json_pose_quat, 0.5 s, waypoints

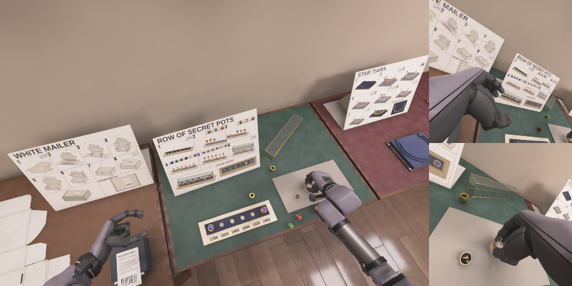R 351 -492 44, 0 0 -100, 93 -38 0, 11, tips 15 35 124, 22 61 125, 5 60 125, -12 42 57, -28 40 52. L 369 171 236, 8 -90 -43, -96 -19 22, 48, tips 15 -15 124, 23 -78 126, 5 -78 126, -11 -40 66, -27 -37 59. Base. Head -17 60. Camera 223 -20 877, 47 -15 -87, -30 -96 0
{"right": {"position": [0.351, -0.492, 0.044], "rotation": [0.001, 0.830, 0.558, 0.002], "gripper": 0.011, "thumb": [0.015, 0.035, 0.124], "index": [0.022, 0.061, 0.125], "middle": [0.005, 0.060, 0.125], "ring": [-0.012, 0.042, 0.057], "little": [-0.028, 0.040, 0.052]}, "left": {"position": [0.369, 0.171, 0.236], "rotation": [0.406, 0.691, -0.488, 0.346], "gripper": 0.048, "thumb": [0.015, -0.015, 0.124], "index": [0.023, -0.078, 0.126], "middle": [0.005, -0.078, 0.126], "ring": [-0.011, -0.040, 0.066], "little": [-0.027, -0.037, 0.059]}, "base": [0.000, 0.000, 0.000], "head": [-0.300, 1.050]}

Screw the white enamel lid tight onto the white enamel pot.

{"right": {"position": [0.350, -0.491, 0.057], "rotation": [0.001, 0.865, 0.501, 0.002], "gripper": 0.000, "thumb": [0.017, 0.052, 0.118], "index": [0.021, 0.051, 0.122], "middle": [0.005, 0.051, 0.121], "ring": [-0.012, 0.043, 0.056], "little": [-0.027, 0.040, 0.051]}}
